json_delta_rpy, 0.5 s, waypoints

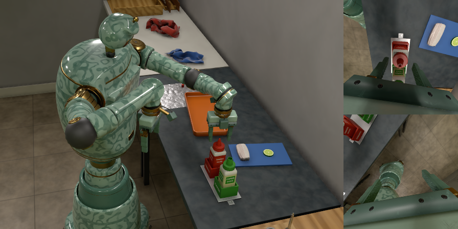R 334 -239 1126, 0 0 -100, 0 -100 0, 110. L 548 -18 1027, 1 -1 -100, 91 41 1, 64. Base. Camera 739 -1333 2053, -24 78 -57, 95 31 4

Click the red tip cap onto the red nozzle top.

{"right": {"position": {"x": 0.0, "y": 0.3, "z": 0.1}}, "left": {"position": {"x": -53.1, "y": 101.4, "z": 21.1}, "rotation": {"roll": -0.1, "pitch": -0.1, "yaw": 17.3}, "grip": 0.49}, "base": {"forward": 0.0, "left": -0.1, "turn_left": 0.0}}
